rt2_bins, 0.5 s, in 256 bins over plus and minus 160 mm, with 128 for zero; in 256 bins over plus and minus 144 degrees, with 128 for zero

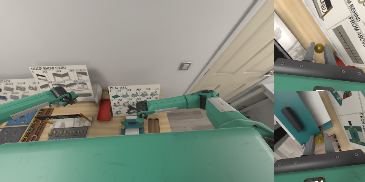R 359 -48 120, 0 0 -100, 94 -35 0, 24. L 517 487 182, 27 21 -94, 70 -71 4, 26. Base. Camera 129 -1 839, 58 -4 -82, -6 -100 0

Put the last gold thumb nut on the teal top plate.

0 128 129 129 128 128 74 255 128 128 128 128 128 128 255 128 128 128
